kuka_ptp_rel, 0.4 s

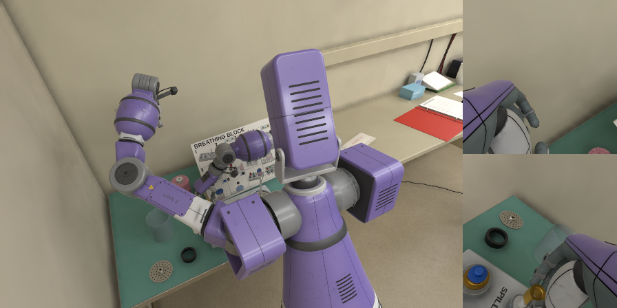R joints 104 9 -92 92 89 -50 -9, 409 176 126, 0 0 -100, 0 100 0, 16, tips 15 28 124, 24 60 125, 6 59 125, -10 43 56. L joints 131 45 -75 75 78 -89 29, 599 263 423, 0 0 -100, -100 0 0, 12, tips 17 -28 106, 17 -66 108, 6 -43 74, -10 -41 66. Torso joints 470. Base. Camera -296 345 910, 73 -30 -61, -43 -90 -7

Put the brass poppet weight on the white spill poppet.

R: PTP_REL {A1 -1.60, A2 -0.42, A3 -1.73, A4 -1.69, A5 0.51, A6 1.82, A7 -1.52}
R: GRIP(0.5)
